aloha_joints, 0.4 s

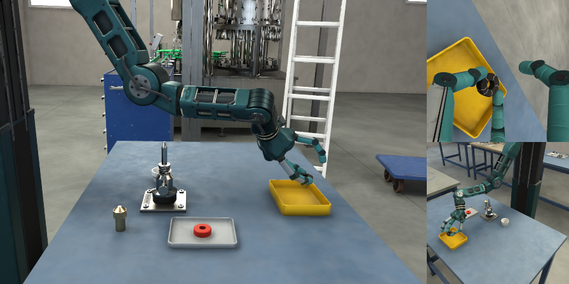R joints 20 25 65 41 -79 25, 648 -97 86, 76 -5 -65, 27 -89 38, 50, tips 0 -27 153, 38 22 152, -25 15 153. Torso joints 807. Base. Camera 275 -930 416, 14 95 -28, 99 -14 3
[0.345, 0.436, 1.141, 0.710, -1.370, 0.429, 0.34, 0.000, -0.027, 0.153, 0.038, 0.022, 0.152, -0.025, 0.015, 0.153, 0.807, 0.000, 0.000, 0.000]

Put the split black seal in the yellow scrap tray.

[0.344, 0.442, 1.095, 0.713, -1.341, 0.407, 0.24, 0.000, -0.021, 0.151, 0.038, 0.023, 0.152, -0.018, 0.010, 0.151, 0.807, 0.000, 0.000, 0.000]
